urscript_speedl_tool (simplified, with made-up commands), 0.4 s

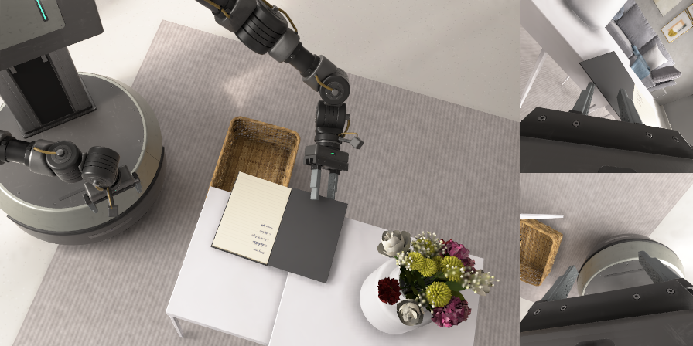R -271 1349 493, 0 100 0, -88 0 -48, 110. L 253 1229 468, -9 25 -96, -84 -53 -6, 42. Camera 1759, 7 92 39, 100 -8 0

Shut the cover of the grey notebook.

right: speedl(in_tool([0.000, 0.000, 0.000, 0.00, 0.00, 0.00]), a=5)
right: rq_move(0)
left: speedl(in_tool([0.092, 0.116, -0.044, -0.06, 0.17, 1.36]), a=5)
left: rq_move(181)
